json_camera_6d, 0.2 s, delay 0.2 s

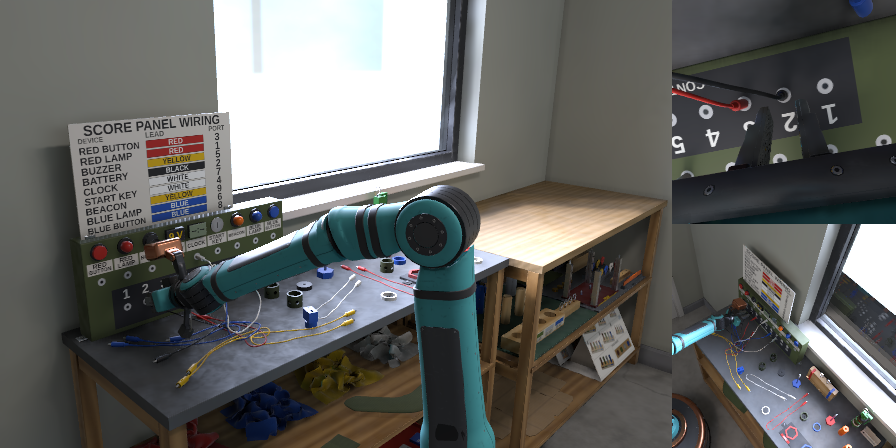R -432 180 1429, -68 17 71, -68 20 -70, 25. Camera 1508, 1 -96 -28
{"arm": {"position": [-0.432, 0.180, 1.429], "rotation": [0.262, 0.965, 0.018, -0.683, 0.199, -0.703], "gripper": 0.025}}

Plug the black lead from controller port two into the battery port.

{"arm": {"position": [-0.399, 0.171, 1.393], "rotation": [0.357, 0.934, -0.023, -0.614, 0.216, -0.759], "gripper": 0.025}}
